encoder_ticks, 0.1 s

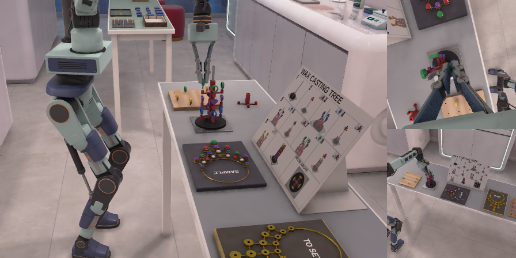R joints 71 56 71 85 -70 76 87, 523 -354 181, 6 -27 -96, -98 -20 0, 7. Torso joints 388. Base. Camera 516 -1766 658, -1 90 -43, 100 3 3
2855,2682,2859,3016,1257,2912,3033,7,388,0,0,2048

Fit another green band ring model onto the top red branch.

2858,2680,2857,3027,1252,2902,3042,7,388,0,0,2048
